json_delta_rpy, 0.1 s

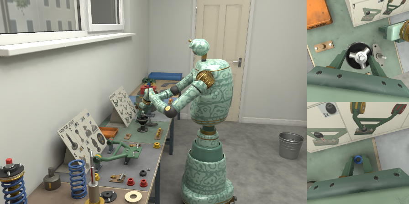R 615 -119 16, 43 -1 -90, -3 -100 -1, 24. L 536 66 140, 32 -20 -93, -52 -85 1, 68. Base. Camera 179 1991 838, 13 -95 -29, -99 -14 0

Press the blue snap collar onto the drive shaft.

{"right": {"position": {"x": 0.5, "y": 0.0, "z": 5.2}, "grip": 0.11}, "left": {"position": {"x": 0.4, "y": 0.0, "z": 5.8}}}
